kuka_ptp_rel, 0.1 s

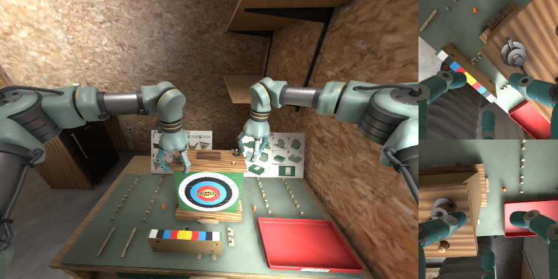R joints 115 23 -114 74 -95 102 -42, 576 -152 368, -1 1 -100, -56 -83 0, 60, tips 0 -38 147, 33 19 146, -33 19 146. L joints 114 30 -102 99 -103 106 19, 488 129 369, 0 0 -100, 97 -23 0, 59, tips 0 37 146, 33 -19 147, -33 -19 147. Torso joints 496. Base. Camera 114 1 714, 85 3 -53, 4 -100 0

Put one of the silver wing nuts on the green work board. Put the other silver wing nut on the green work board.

R: PTP_REL {A1 -0.19, A2 -1.73, A3 0.47, A4 -0.86, A5 0.04, A6 -0.06, A7 1.79}
R: GRIP(60.2)
L: PTP_REL {A1 0.13, A2 0.09, A3 -0.66, A4 -2.05, A5 -0.08, A6 0.28, A7 -1.71}
L: GRIP(59.8)
